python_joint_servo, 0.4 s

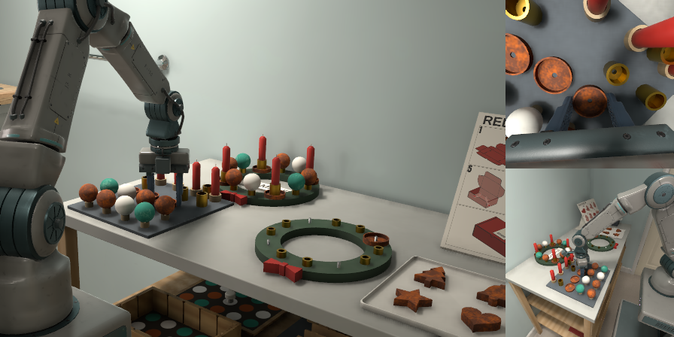R joints -26 28 -13 107 8 45 -28, 528 133 22, 1 0 -100, 60 -80 1, 51. Torso joints 394. Base. Camera -449 -787 491, 79 55 -28, 58 -82 3
arm.servo_j([-0.460, 0.487, -0.229, 1.873, 0.144, 0.787, -0.484])
arm.gripper.move(0.051)
torso.move(0.394)
base.move(0.000, 0.000, 0.000)

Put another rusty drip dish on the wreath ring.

arm.servo_j([-0.461, 0.468, -0.232, 1.869, 0.137, 0.809, -0.481])
arm.gripper.move(0.046)
